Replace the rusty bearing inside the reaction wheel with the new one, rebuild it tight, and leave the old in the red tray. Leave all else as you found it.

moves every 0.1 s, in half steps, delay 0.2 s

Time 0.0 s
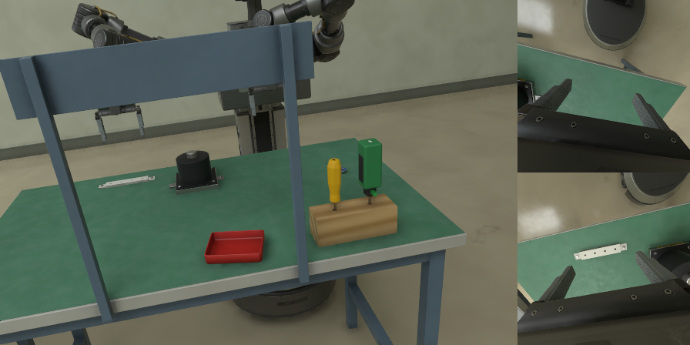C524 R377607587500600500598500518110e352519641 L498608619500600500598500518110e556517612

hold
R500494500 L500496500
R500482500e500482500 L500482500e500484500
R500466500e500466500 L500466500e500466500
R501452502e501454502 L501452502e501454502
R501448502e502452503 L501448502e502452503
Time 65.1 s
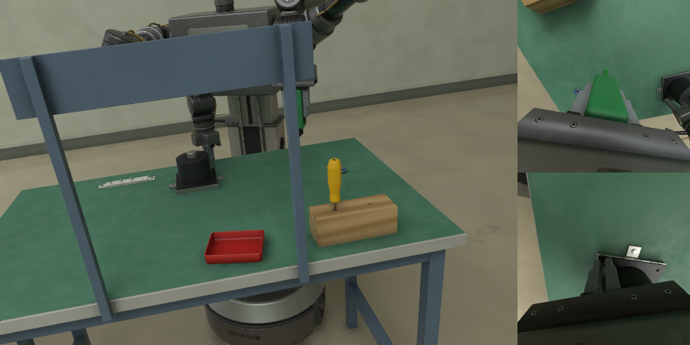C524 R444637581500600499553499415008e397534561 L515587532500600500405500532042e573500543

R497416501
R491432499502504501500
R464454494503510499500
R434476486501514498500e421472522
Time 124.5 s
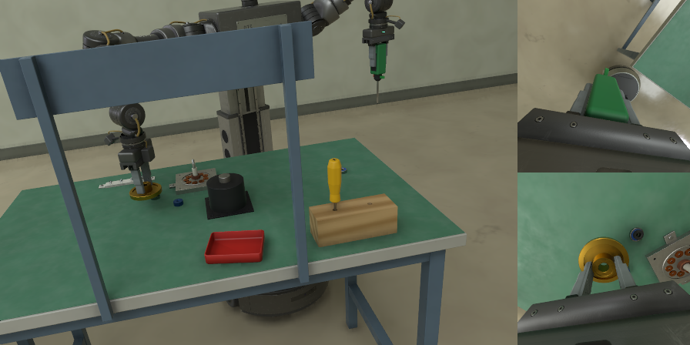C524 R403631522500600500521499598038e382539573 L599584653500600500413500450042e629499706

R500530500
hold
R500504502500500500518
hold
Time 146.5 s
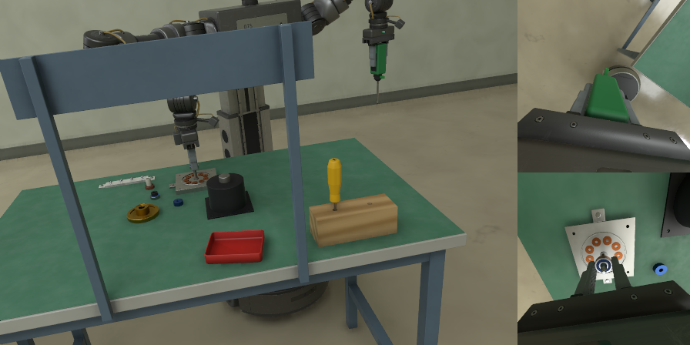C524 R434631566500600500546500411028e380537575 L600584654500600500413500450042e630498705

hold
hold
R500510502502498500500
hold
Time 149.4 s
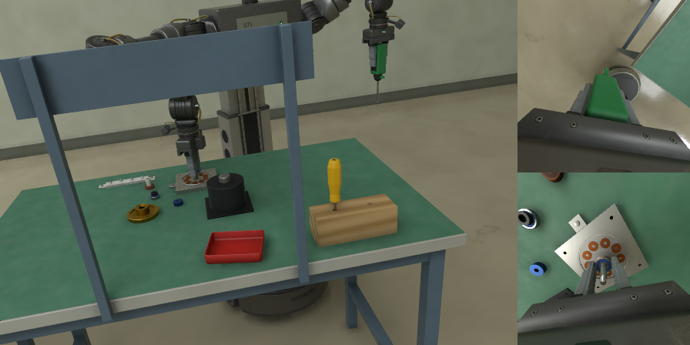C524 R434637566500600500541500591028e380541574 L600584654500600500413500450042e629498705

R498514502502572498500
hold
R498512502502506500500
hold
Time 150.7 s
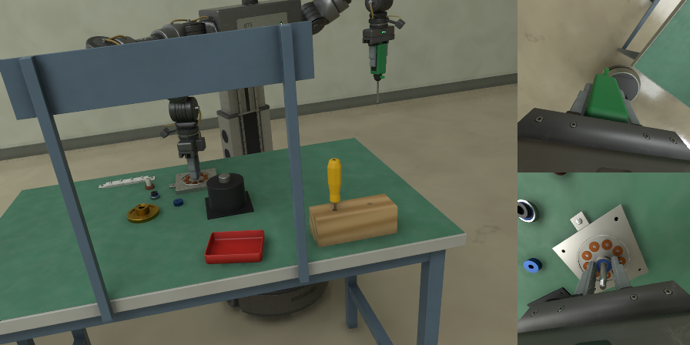C524 R434639566500600499492501600028e381542574 L600584654500600500413500450042e629498705

R498510500502384500500e506496497
R498508500502392500500
R498508500500428500500
R498506500500470500500
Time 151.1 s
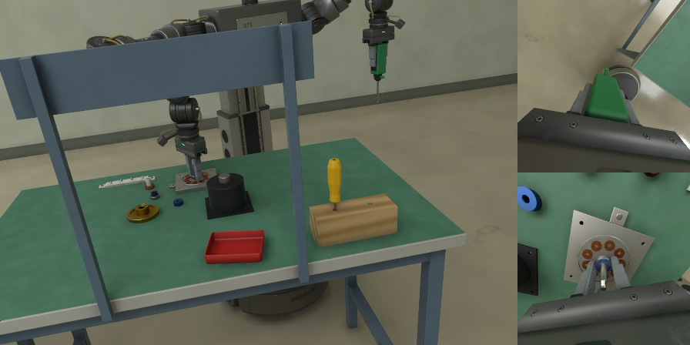C524 R434639566500600500421500562028e381541574 L600584654500600500413500450042e629498705

hold
hold
R498506500500500500514
hold
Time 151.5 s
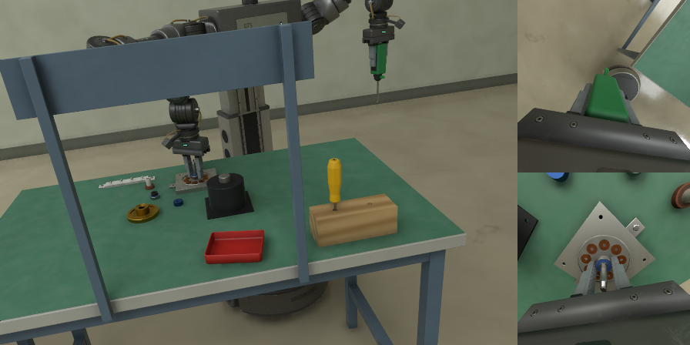C524 R434640566500600500410500543028e381541574 L600584654500600500413500450042e629498705

hold
R500502500
R500496500
R500474502
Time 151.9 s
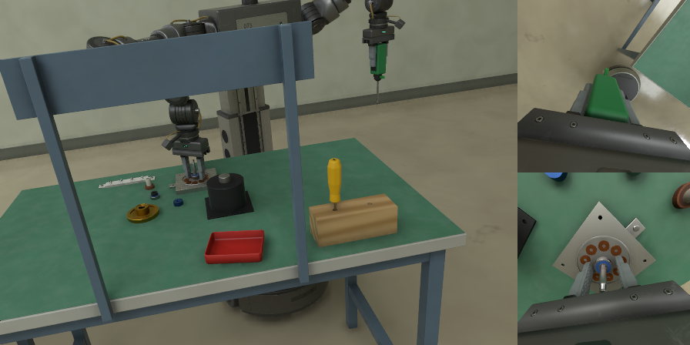C524 R434640566500600500410500543042e381542574 L599584654500600500413500450042e629498705

R500450502
R500424500
R498412500500498500492
R490424500
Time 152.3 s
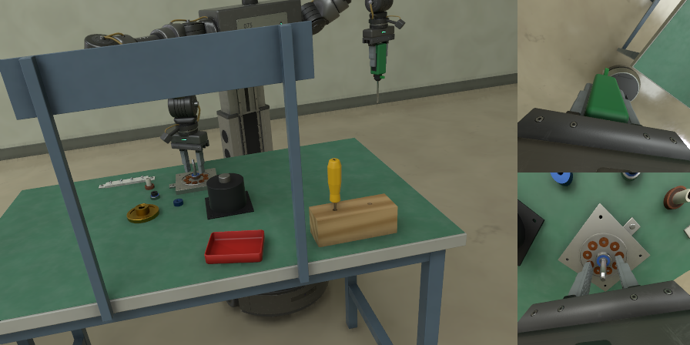C524 R434631566500600500410501543042e379538576 L600584654500600500413500450042e629498705

R479448498
R449478497
R420504494
R404524495
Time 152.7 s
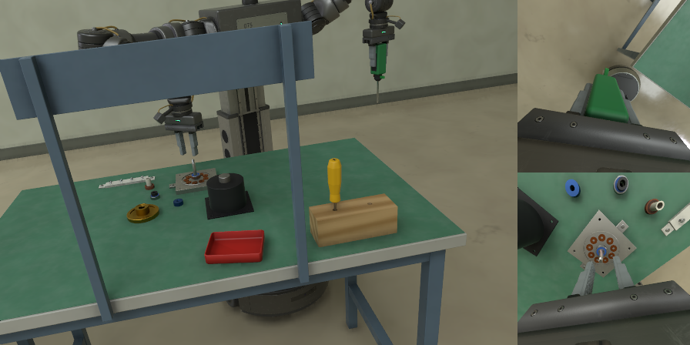C524 R429619566500600499409501542034e372535581 L600584654500600500413500450042e629498705

R399532494
R398538496
R404536495
R424528496
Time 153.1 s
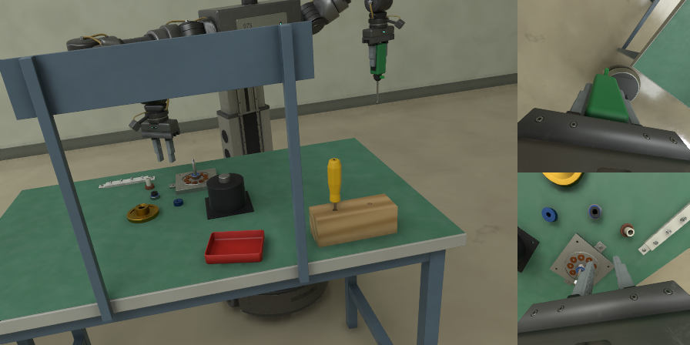C524 R408625565501600500409501542034e358543595 L599584654500600500413500450042e629498705

R445522498
R471512499
hold
hold
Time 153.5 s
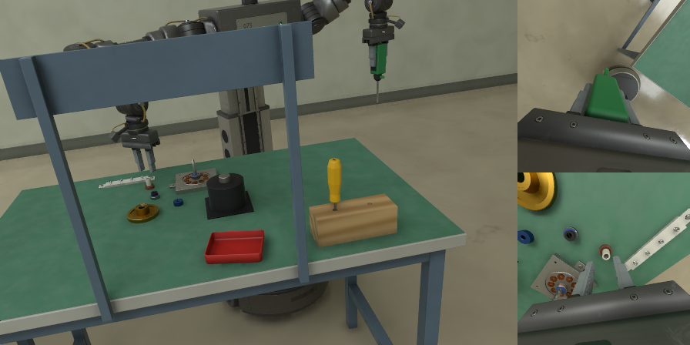C524 R396630564501600500409500542034e353546603 L599584654500600500413500450042e629498705

hold
hold
R498522500
R498544502
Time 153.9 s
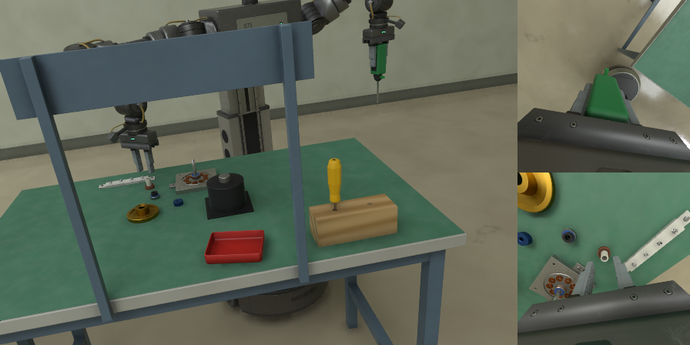C524 R396630564500600500409500542034e353546603 L600584654500600500413500450042e629498705

R499552504
R500542502500502500500
R500526500
hold
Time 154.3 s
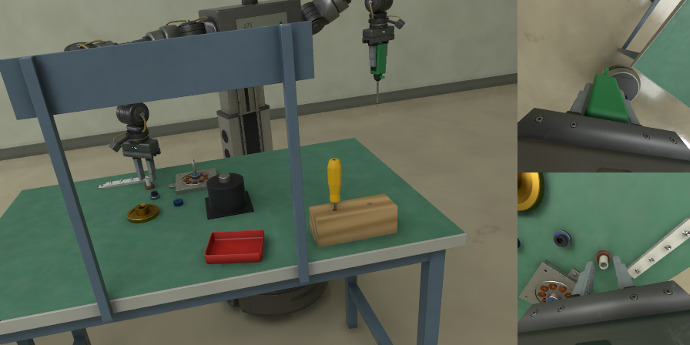C524 R396639565500600500410500543034e354546601 L599584654500600500413500450042e629498705

hold
R500498500500500500474
hold
hold
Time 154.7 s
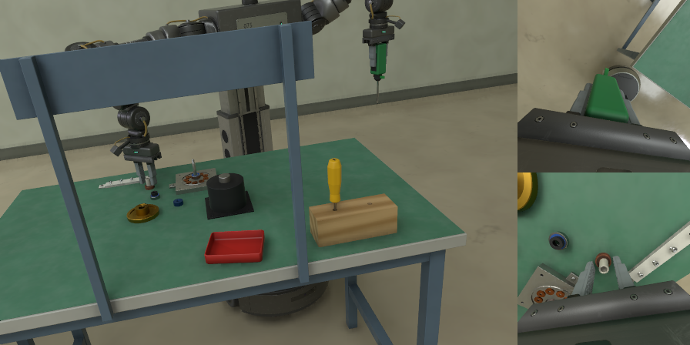C524 R396640565500600500410500543034e354546601 L600584654500600500413500450042e629498705

hold
hold
hold
hold
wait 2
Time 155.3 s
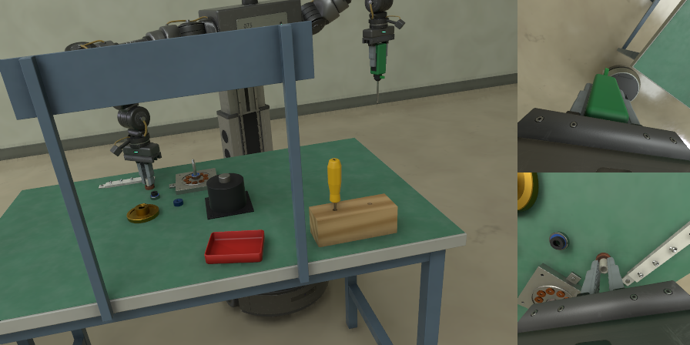C524 R396640564500600500410500543015e355546601 L600584654500600500413500450042e629498705

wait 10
Re500494498
hold
hold
hold
R500500500
hold
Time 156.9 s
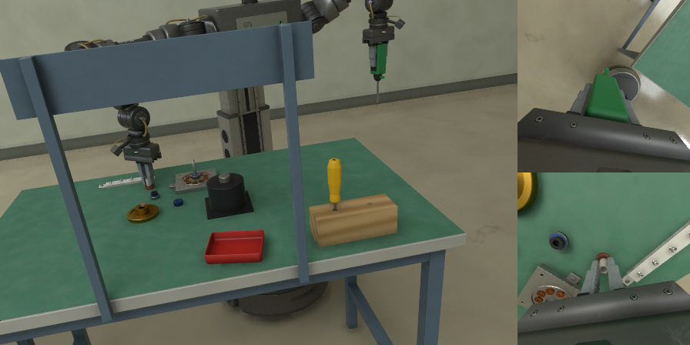C524 R396640564500600500410500543015e355546600 L599584654500600500413500450042e629497705

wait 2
Re498504502
Re498504502
Re498502502
Re498500502
Re498500500
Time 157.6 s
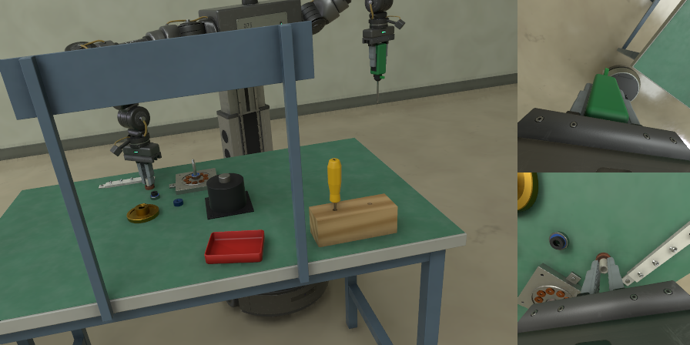C524 R396640564500600500410500543015e355546601 L600584654500600500413500450042e629498705

Re500500500
Re500498500
Re500500500
Re498498502
Re498500502
Re500498500
Re515444481
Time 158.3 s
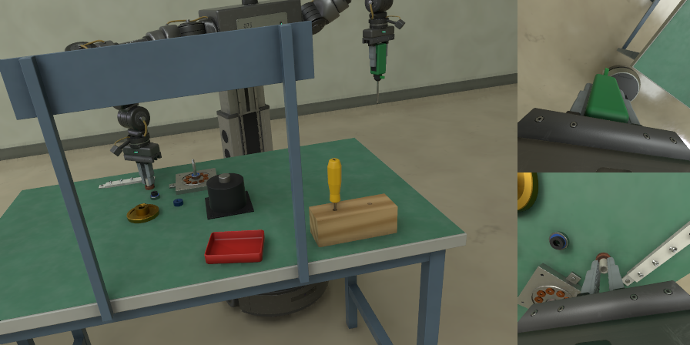C524 R396640564500600500410500543015e355546601 L600584654500600500413500450042e629498705

R500490500e498498502
R502468500e494496509
R511444502e495492507
R529424503e503490495
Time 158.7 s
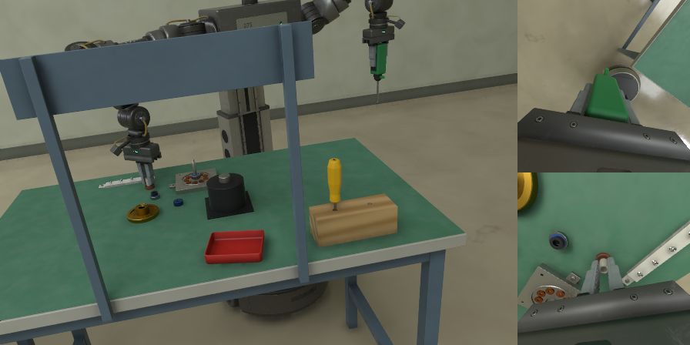C524 R396639564500600500410500543015e354546601 L600584654500600500413500450042e629498705

R551420503
R574432503
R590448502
R600460502
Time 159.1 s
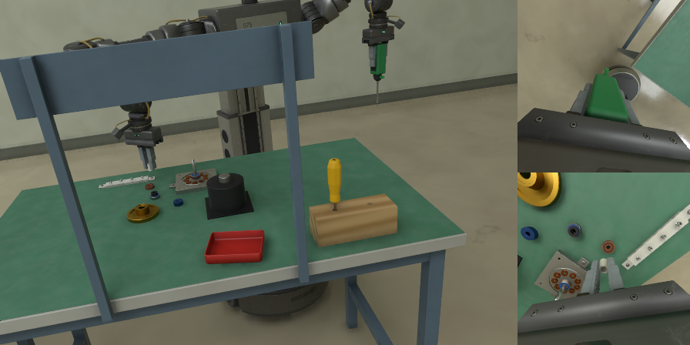C524 R403624565500600500410500543015e357543597 L599584654500600500413500450042e629498705

R605474505
R599490506
R584504505
R552520505
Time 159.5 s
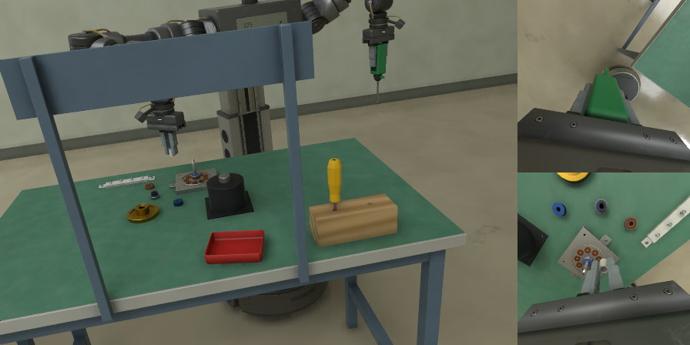C524 R424617565499600500410499543015e371534582 L600584654500600500413500450042e629498705

R523526502
hold
hold
hold
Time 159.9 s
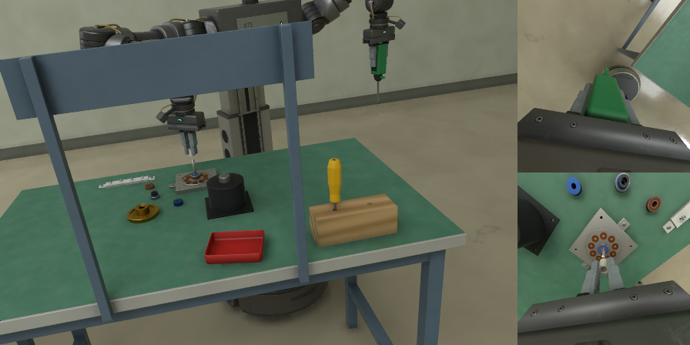C524 R434621566500600500410499543015e378534577 L600584654500600500413500450042e629498705

hold
hold
hold
hold
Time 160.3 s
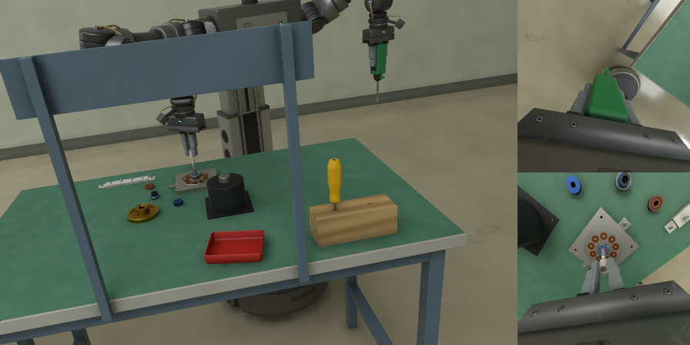C524 R434621566500600500410500543015e378534577 L600584654500600500413500450042e629498705

R500508500
R500516498
R500526498
R498534500
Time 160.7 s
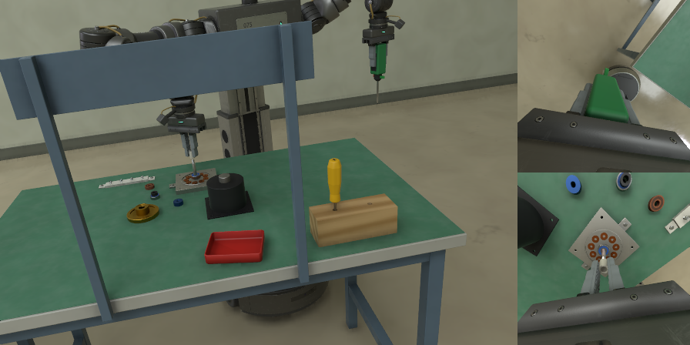C524 R434622566500600500410500543015e378534576 L599584654500600500413500450042e629498705

R498544500
R498552500
R500548500
R500536500
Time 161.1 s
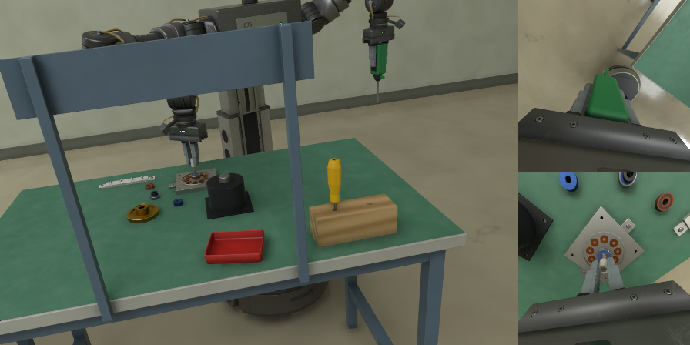C524 R434631566500600500410500543015e379538575 L599584654500600500413500450042e629498705

R500520500
hold
hold
hold
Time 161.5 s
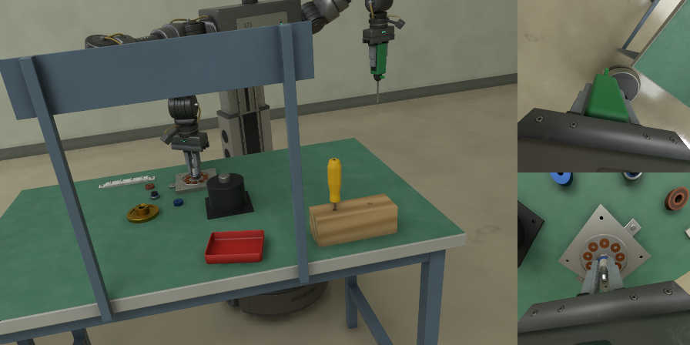C524 R434636566500600500410500543015e380540575 L600584654500600500413500450042e629498705

R498504500500500500513
hold
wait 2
R500494500
R500472502
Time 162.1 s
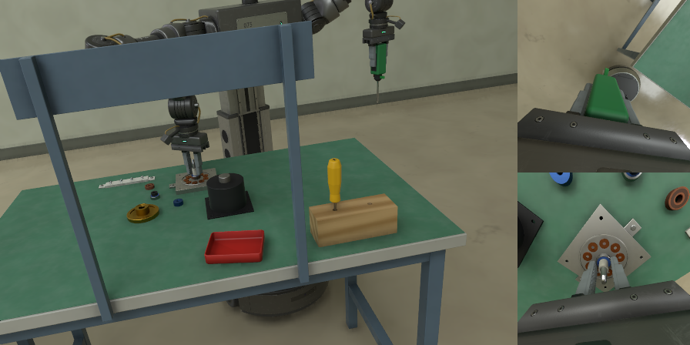C524 R434636566500600500410500543028e380541575 L600584654500600500413500450042e629498705

R500448502
R500430500e490466510
R497424496500500500528
R486444480
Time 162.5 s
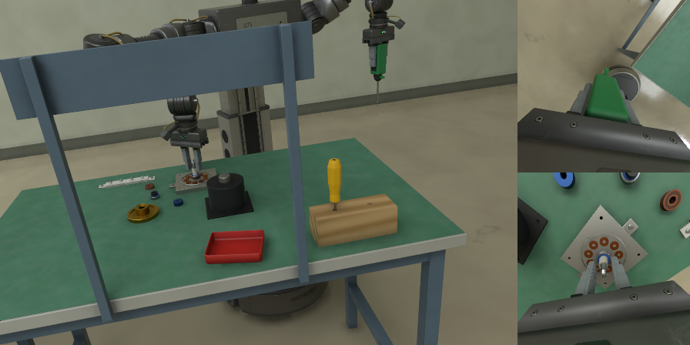C524 R434629566500600500410500543028e378536576 L600584654500600500413500450042e629498705

R472470460
R456496437
R445512419
R439522409
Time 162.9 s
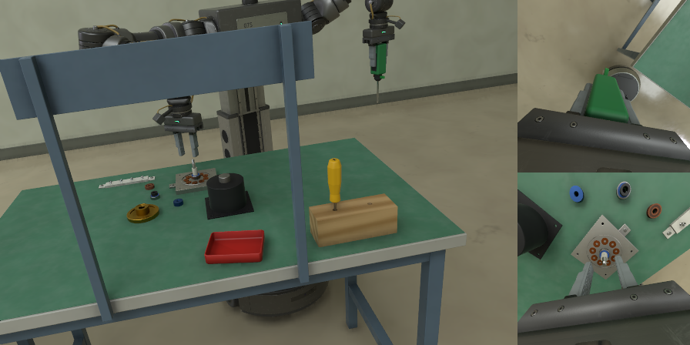C524 R430619560500600500410500543055e375534579 L600584654500600500413500450042e629498705

R439528409
R439530411e509500492
R440530413e521498484
R439528411e527506479
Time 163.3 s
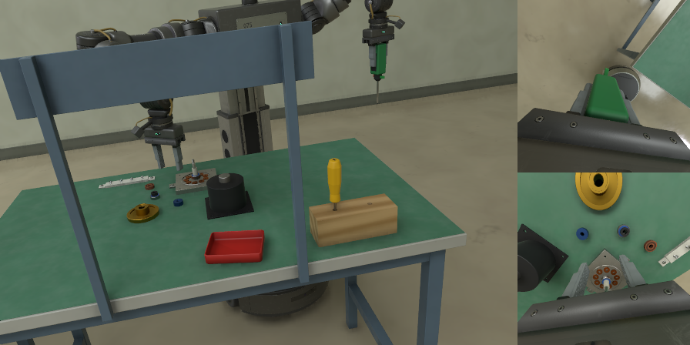C524 R417624542500600501410500543056e375536579 L599584654500600500413500450042e629498705

R442530415e536512473
R452526427
R464520448
R481510473
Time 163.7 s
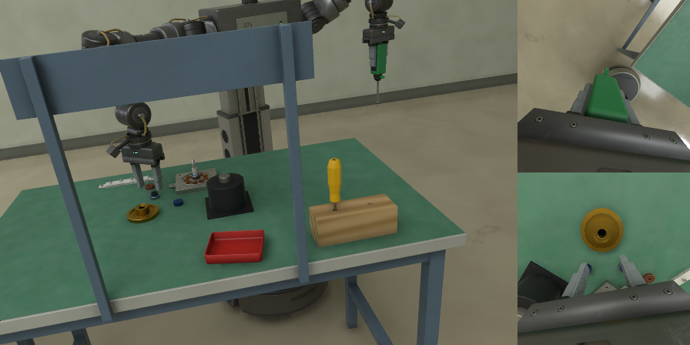C524 R405630524500600501410500543056e381537574 L599584654500600500413500450042e630497705

hold
R500498500
hold
R500504500
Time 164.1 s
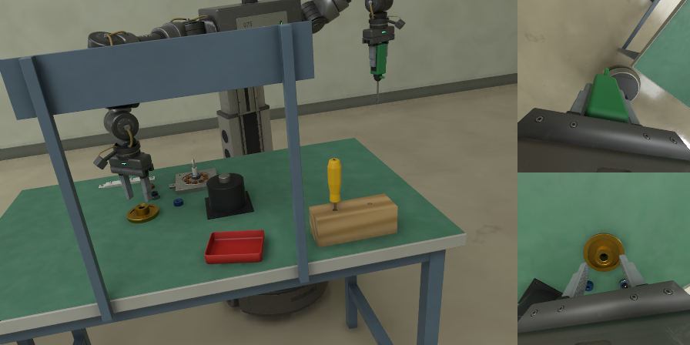C524 R402631519500600500410500543056e383538572 L600584654500600500413500450042e630497705

R500524498
R498542498
R498548500
R500540500
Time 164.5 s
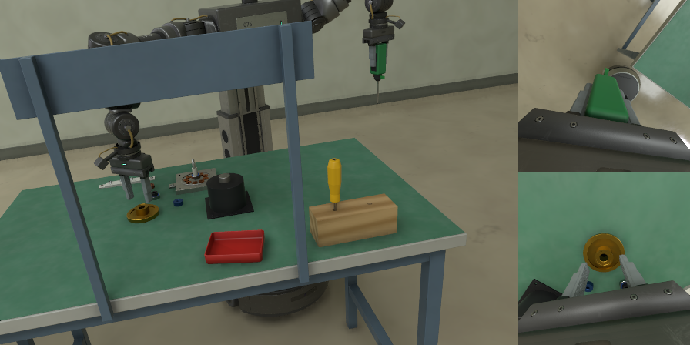C524 R402634519500600500410500543056e384540572 L600584654500600500413500450042e630497705

R500524500e502520498
hold
hold
R500500500500500500471
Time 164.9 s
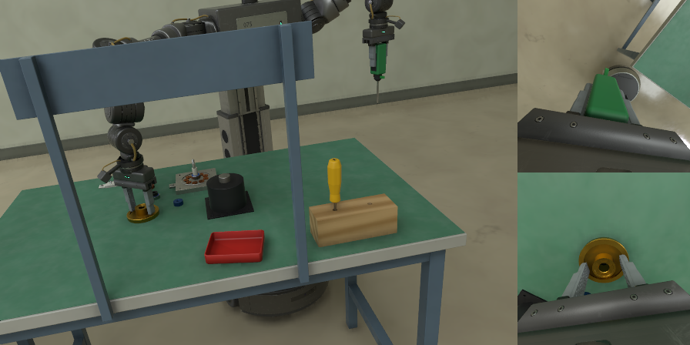C524 R402641519500600500410500543056e385544571 L600584654500600500413500450042e629498705

hold
hold
hold
hold
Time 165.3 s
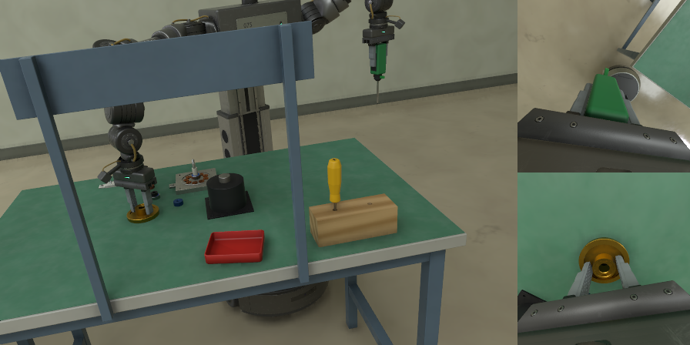C524 R402642519500600500410500543038e385544571 L599584654500600500413500450042e629498705

hold
R500470502
R503442508
R519416527
R534408553
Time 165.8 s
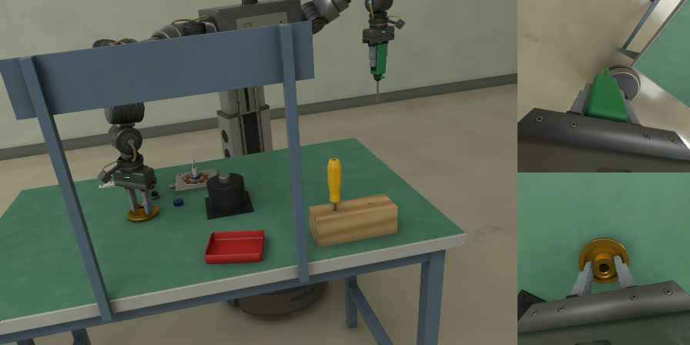C524 R402638519500600500410500543038e383542572 L599584653500600500413500450042e629498705

R550416572
R556438585e465474529
R561458591e477478520
R564468594e482482515
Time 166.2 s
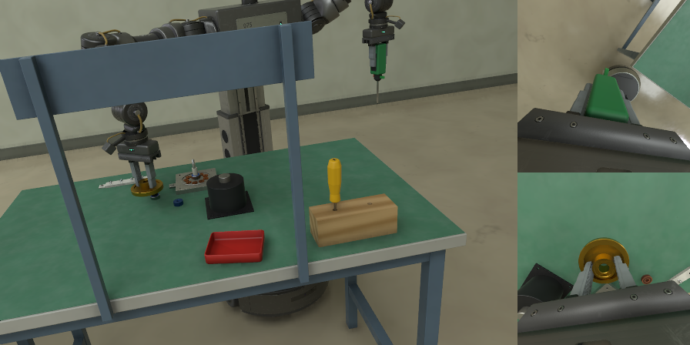C524 R409622530500600499410500543038e375536578 L599584654500600500413500450042e629498705

R566476596e491488508
R567480600e504482499
R564488596e513480492
R561496589e523488484
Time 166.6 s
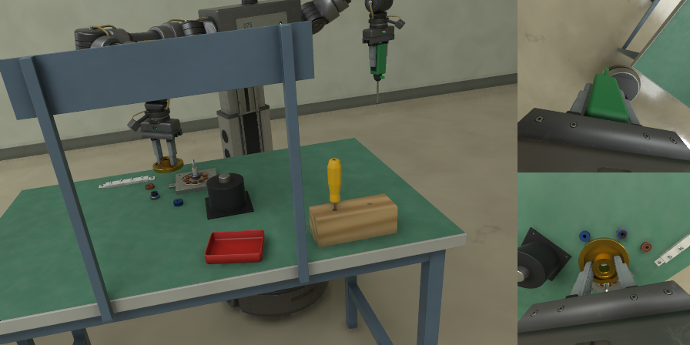C524 R423616550500600499410500543038e374532580 L599584653500600500413500450042e629498705

R542514564e521498484
R523524535e516502487
R509518515
R503504506
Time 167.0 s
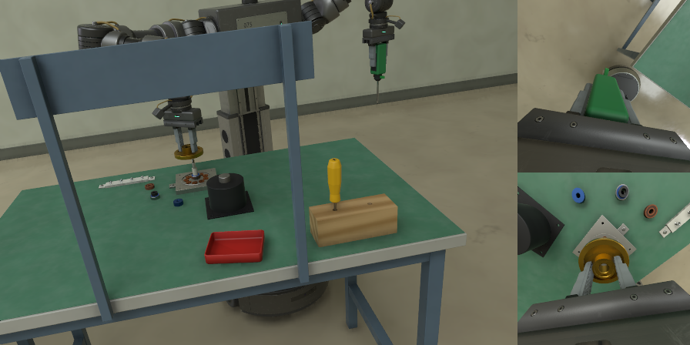C524 R433618565500600500410500543038e378531577 L600584654500600500413500450042e629498705

hold
hold
hold
hold
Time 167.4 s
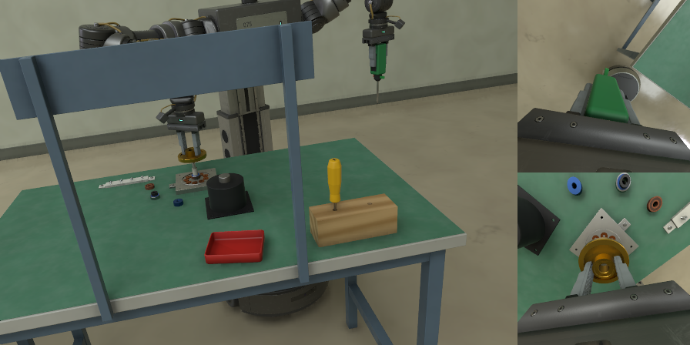C524 R434620566500600500410500543038e378531577 L599584654500600500413500450042e630497705

R500504500
R498514498
R498524500
R500532500
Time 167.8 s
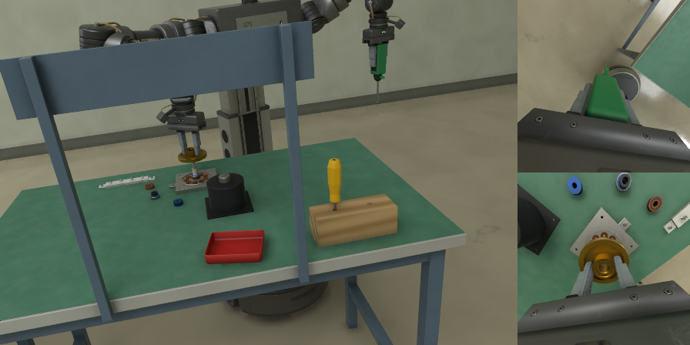C524 R434621566500600500410500543038e378532577 L599584654500600500413500450042e630497705

R500542502
R500550502
R500544500
R500532500
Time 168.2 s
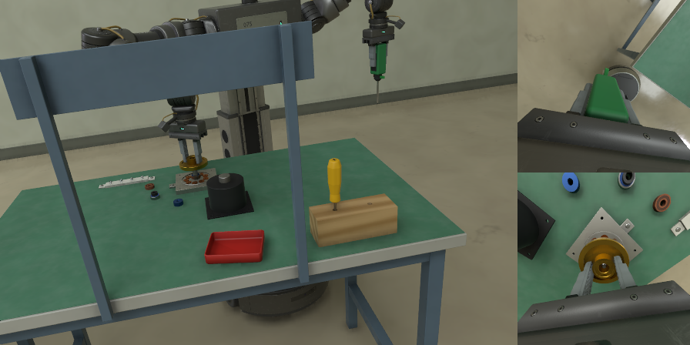C524 R434629566500600500410500543038e380536575 L600584654500600500413500450042e630497705

R500514502
hold
hold
hold
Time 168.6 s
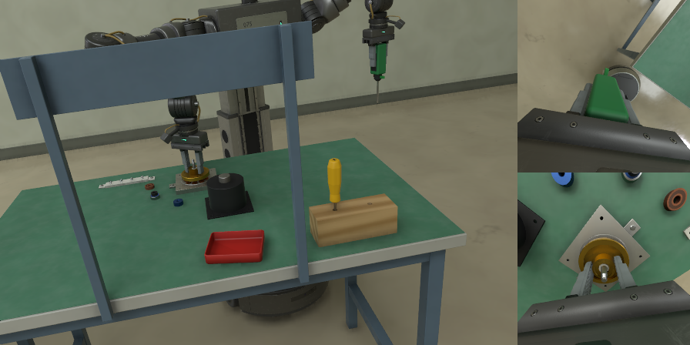C524 R434635566500600500410500543038e381538574 L599584654500600500413500450042e630497705

R500504500500500500513
hold
hold
R500500500
R500496500
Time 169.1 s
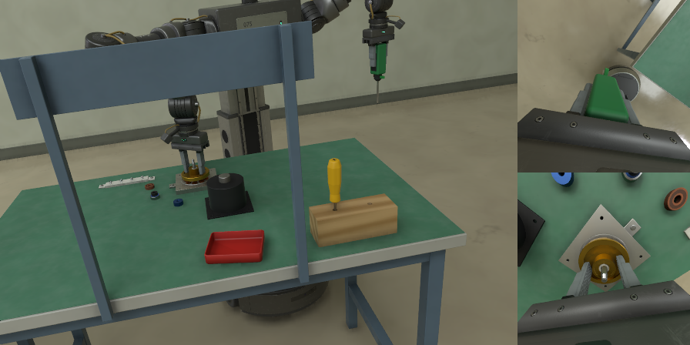C524 R434635566500600500410500543050e381539574 L600584654500600500413500450042e630497705

R498478500
R500454500
R500430502e488464510
R500420502500506500497
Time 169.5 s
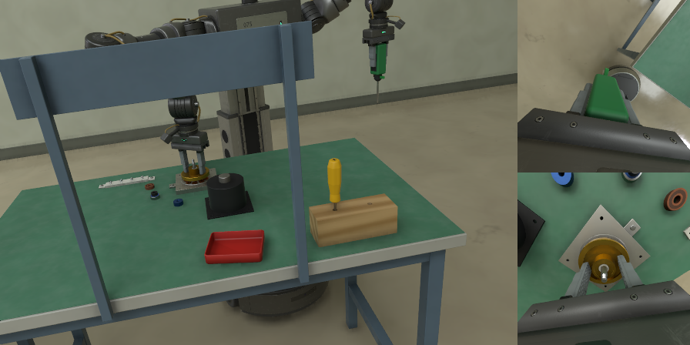C524 R433633566500600500410500543050e380537575 L599584653500600500413500450042e630497705

R493424495500528500500
R482442489500554500500
R463478474500576500500
R447508463500586500500
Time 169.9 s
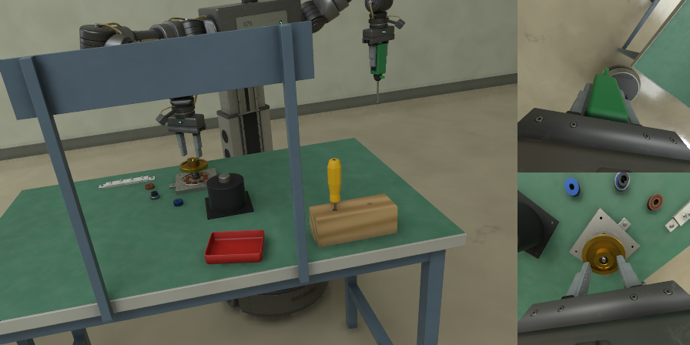C524 R433618565500600500416500554047e376531578 L600584654500600500413500450042e630497705

R438528458500594500500
R438538458500596500500
R442544460500598500500
R444544459500598500500
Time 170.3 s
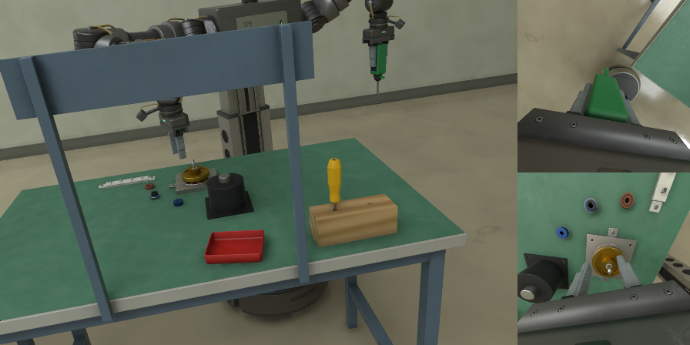C524 R422620558500600500466500594047e369536583 L599584654500600500413500450042e630497705

R444544459500598502500
R447544463498592502500e495510507
R458536469498574500500e495502505
R469524477498554500500e498504500
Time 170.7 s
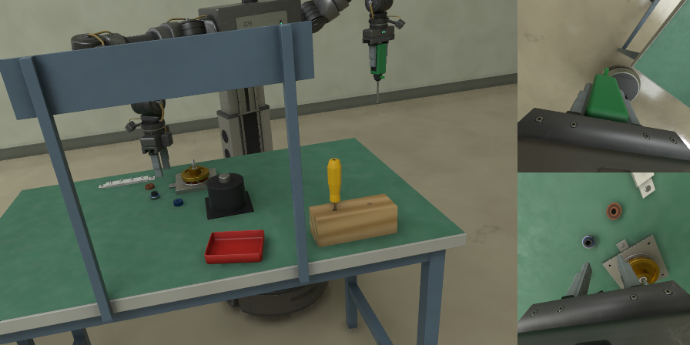C524 R410629549500600501535499594047e367539585 L600584654500600500413500450042e630497705

R484510489500528500500
hold
hold
hold
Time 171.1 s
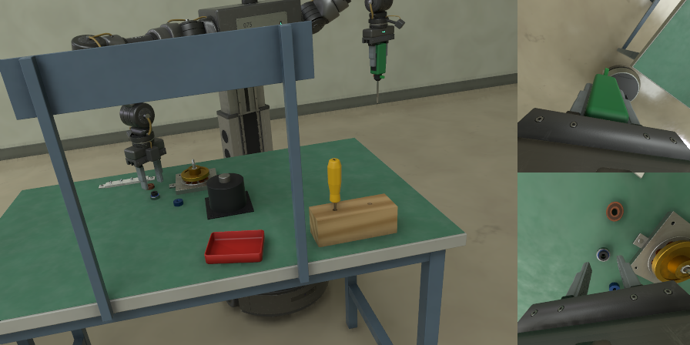C524 R404634545500600500564500577047e367540586 L599584654500600500413500450042e629497705

R500520502
R499540504
R498548502
R500542500
